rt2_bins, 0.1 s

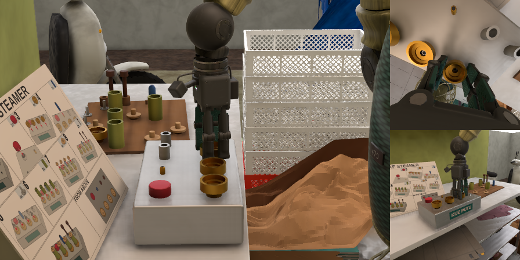R 525 -30 111, -1 1 -100, 7 -100 -1, 45. Camera 732 1112 581, -14 -92 -35, -99 16 -2

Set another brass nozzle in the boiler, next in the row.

0 128 128 128 128 128 89 174
